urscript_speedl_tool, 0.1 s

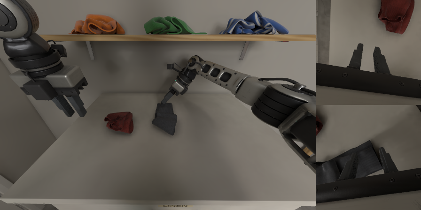R 39 276 497, -57 81 11, 30 8 95, 46. L -225 179 251, 0 98 18, 100 0 -1, 24. Base. Head 0 32. Camera 1120, 0 53 85, 100 0 0

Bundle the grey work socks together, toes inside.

speedl(in_tool([-0.023, 0.009, 0.044, 0.00, 0.00, 0.00]), a=5) # right
rq_move(148) # right
speedl(in_tool([0.000, 0.000, 0.000, 0.00, 0.00, 0.00]), a=5) # left
rq_move(199) # left
set_base([0.000, 0.000, 0.00])
set_head([0.00, 0.00])
